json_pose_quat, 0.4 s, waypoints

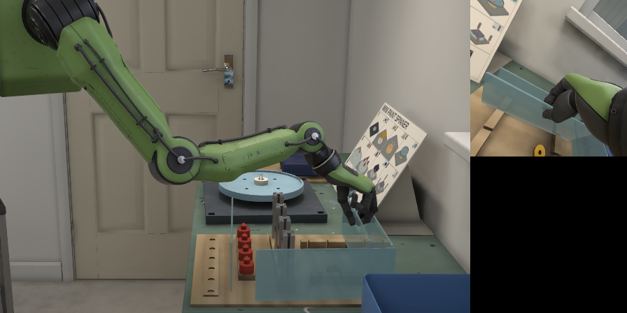R 632 -370 118, 8 -1 -100, 84 -54 8, 0, tips 14 39 125, 23 53 126, 6 55 125, -10 43 56. Base. Camera -252 -1415 627, 47 84 -27, 88 -48 1
{"arm": {"position": [0.632, -0.370, 0.118], "rotation": [0.026, 0.878, 0.477, 0.034], "gripper": 0.000, "thumb": [0.014, 0.039, 0.125], "index": [0.023, 0.053, 0.126], "middle": [0.006, 0.055, 0.125], "ring": [-0.010, 0.043, 0.056]}, "base": [0.000, 0.000, 0.000]}

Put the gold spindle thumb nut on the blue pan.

{"arm": {"position": [0.631, -0.371, 0.109], "rotation": [0.024, 0.879, 0.475, 0.037], "gripper": 0.001, "thumb": [0.016, 0.051, 0.121], "index": [0.022, 0.045, 0.123], "middle": [0.006, 0.049, 0.122]}}
